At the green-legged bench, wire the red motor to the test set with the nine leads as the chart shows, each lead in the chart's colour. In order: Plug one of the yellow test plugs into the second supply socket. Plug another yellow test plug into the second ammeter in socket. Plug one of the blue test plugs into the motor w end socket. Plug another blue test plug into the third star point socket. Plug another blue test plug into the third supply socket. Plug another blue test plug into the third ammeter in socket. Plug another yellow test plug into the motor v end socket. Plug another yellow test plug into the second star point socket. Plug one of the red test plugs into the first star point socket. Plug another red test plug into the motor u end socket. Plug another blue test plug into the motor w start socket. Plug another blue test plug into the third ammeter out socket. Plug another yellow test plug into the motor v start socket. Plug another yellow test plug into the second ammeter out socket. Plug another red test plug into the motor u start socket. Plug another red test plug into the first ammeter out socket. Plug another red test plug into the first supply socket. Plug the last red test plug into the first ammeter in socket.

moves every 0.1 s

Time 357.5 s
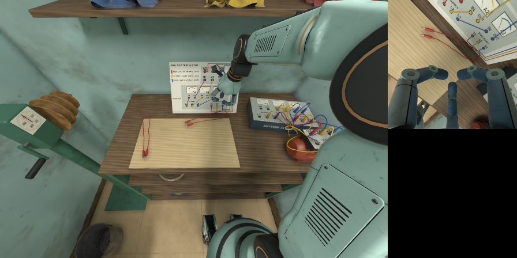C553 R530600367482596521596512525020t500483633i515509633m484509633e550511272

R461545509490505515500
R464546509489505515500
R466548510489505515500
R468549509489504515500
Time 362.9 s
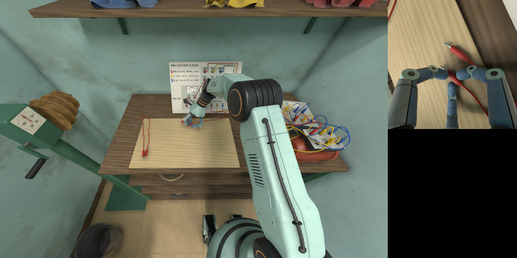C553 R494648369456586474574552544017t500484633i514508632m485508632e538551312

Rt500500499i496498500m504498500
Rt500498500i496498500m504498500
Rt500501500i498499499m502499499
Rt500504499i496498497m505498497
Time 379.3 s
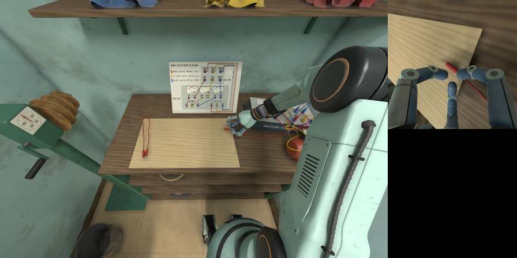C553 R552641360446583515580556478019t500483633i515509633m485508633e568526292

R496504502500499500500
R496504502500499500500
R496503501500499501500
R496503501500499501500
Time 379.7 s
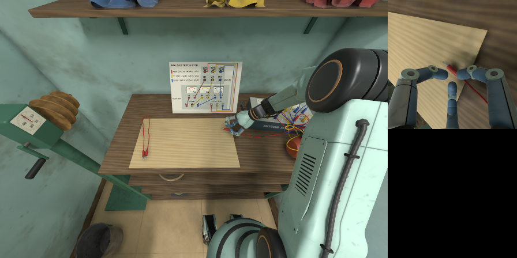C553 R551642360445582514580557479019t500483633i515509633m485508633e568528294

R496503501500499500500
R495503502500499500500
R495503502
R496504501500499500500
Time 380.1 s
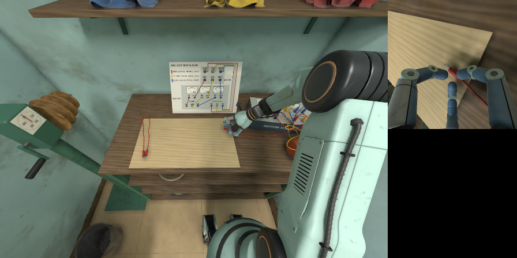C553 R549644361445582513580557480019t500483633i515509633m485508633e567529295

R498505500
R498505500
R498505501
R499505501
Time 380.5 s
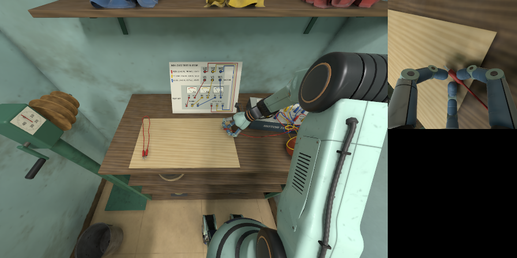C553 R547646361445582513580557480019t500483633i515509633m485508633e567530296

R500506500
R500506500
R500500500
Rm500502500
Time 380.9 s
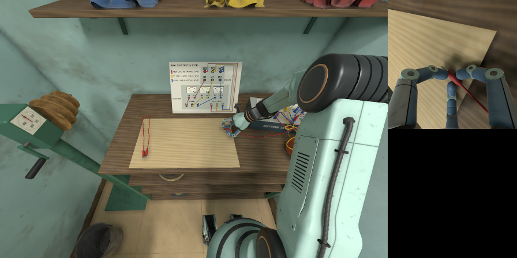C553 R547647361445582513580557480018t500483633i515508633m485508632e567531297

Ri500501500
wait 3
R500501500m499501501
R500502500
hold
R500502500i500501500
hold
Rm499502501
Rt500505500i496499500m504499501
R500501500501500501500
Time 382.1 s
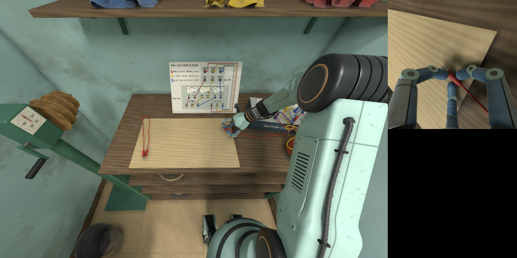C553 R547647361445582513580557480017t500484633i515508632m485508632e567531297

Rt500505500i496498500m505498500
Rt500504500i496498500m506498499
Rt500500499i499500500m502500499
Rt500502498i496498497m504498497
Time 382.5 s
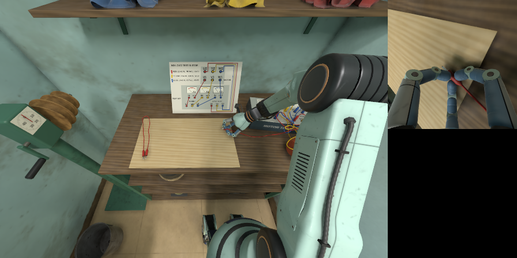C553 R548647361444582513580557481010t500488633i512506633m488506634e567531297

Ri495498496m505498496
Rt500503499i495498496m506498496
Ri494498496m507498496
R499498500t500502499i493497495m508497495
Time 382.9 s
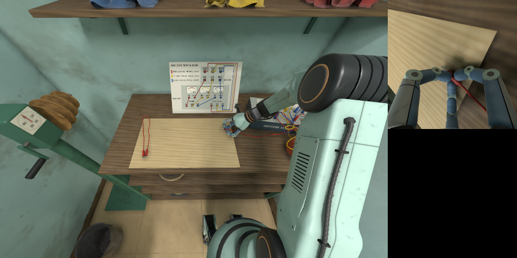C553 R548647361444582513580557481009t500489631i512506633m488506633e567531297

R500494500t500502499i492497494
R500487500t500502499i491497494m509496494
R500481500
R500478500
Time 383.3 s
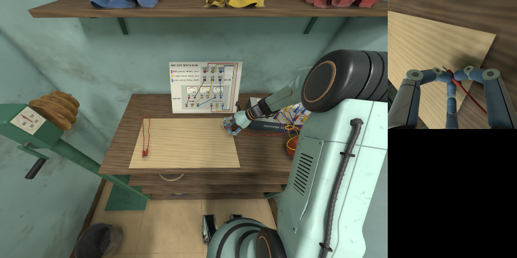C553 R547642361444582514580557481008t500491630i512505632m488505633e566528294

R500480500i490498494
R500488501t500501500
R500496500i490498493m510497493
hold
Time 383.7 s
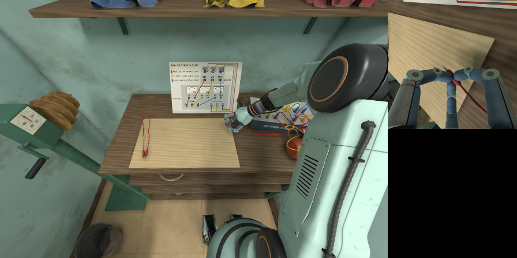C553 R547636361444582514580557481008t500490630i511505632m488505633e566525292

hold
R500492500m510498493
R501484500500500499500
R503477499501501494500t500501501
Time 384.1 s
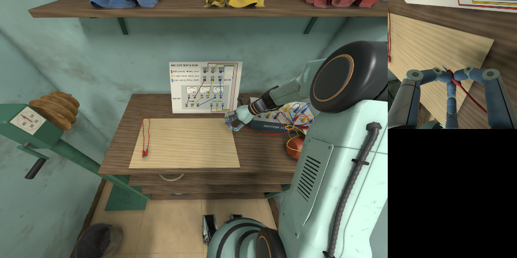C553 R548634361444582514580557481008t500491630i512505632m488505633e565523290

R506471498501502488500
R517465497503503479500t500500501
R529464496505504472500
R542470497507505472500
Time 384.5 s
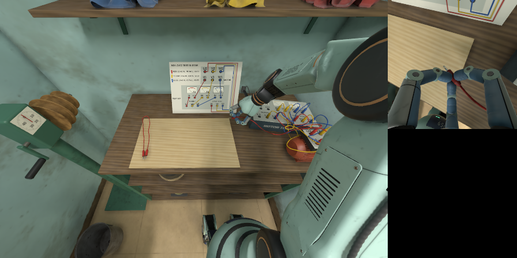C553 R556619360471594520592533479008t500491631i512505632m488505633e560513276

R552478501508506474500i489499492
R555485508506505479500
R555488516503504484500
R554490525497503488500m511498493
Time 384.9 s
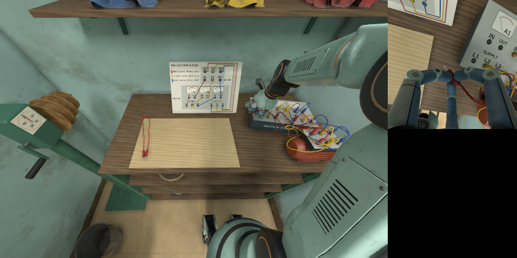C553 R580611364502596529597505474008t500490631i511506632m487505633e560510271

R551491531492503489500
R548494534487504487500
R544498535483505483500
R538507533481505480500
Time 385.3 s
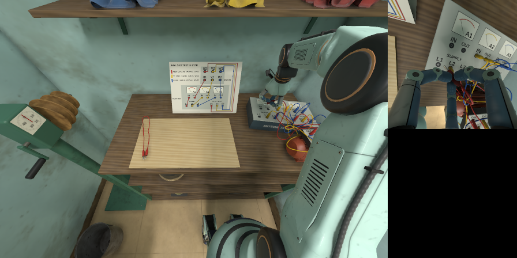C553 R601608377522597511594482471008t500490631i511506632m487505633e566523289

R532517529481505479500t500499501
R521523521484504481500
R511526512488502484500
R505524505492501489500
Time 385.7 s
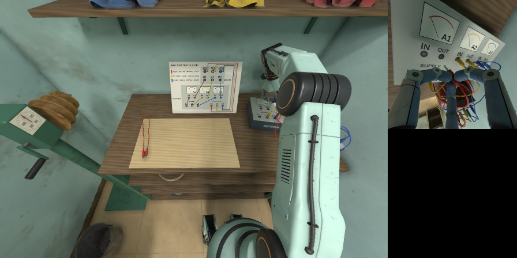C553 R612616385547587487583452474009t500490632i511506632m487505633e567547309

R502520502496501493500
R501511501
hold
R500501500
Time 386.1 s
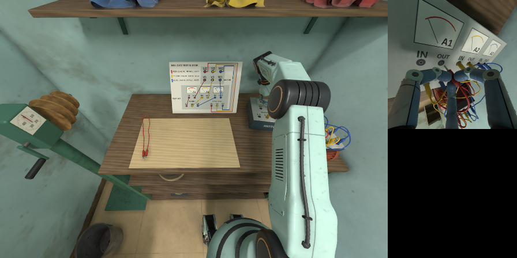C553 R613621386552584483580446475009t500490632i511506632m488505633e566552313

hold
hold
hold
hold
hold
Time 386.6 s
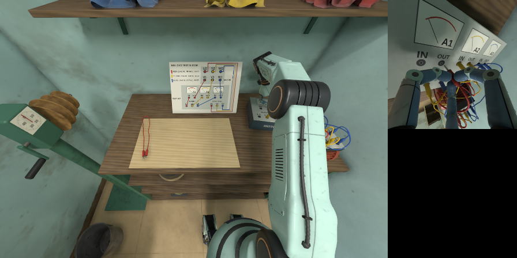C553 R613621386552584483580446475008t500490632i511506631m488505633e566552313

hold
hold
hold
hold
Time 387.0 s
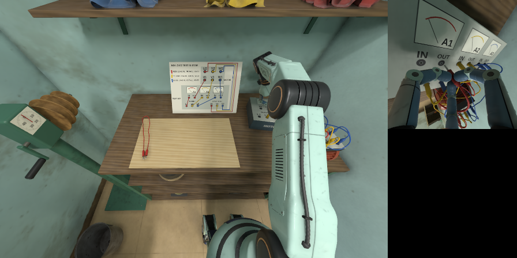C553 R613621386552584483580446475008t500489632i511506631m488505633e566552313

Rm512499493
hold
R500502499i490498494
R499504499
